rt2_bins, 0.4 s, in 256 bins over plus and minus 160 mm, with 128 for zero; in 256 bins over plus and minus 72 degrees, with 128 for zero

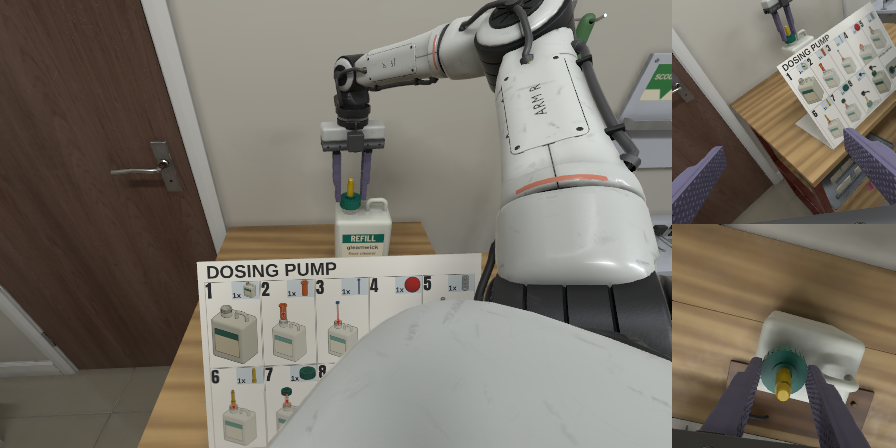R 415 -616 210, 0 0 -100, -77 -64 0, 48. L 424 121 348, 12 -87 -48, -98 -3 -21, 128. Head -58 35. Camera 115 -73 561, 43 -69 -58, -85 -53 0

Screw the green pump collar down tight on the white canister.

0 128 128 128 127 128 50 178 128 128 128 128 128 128 0 128 128
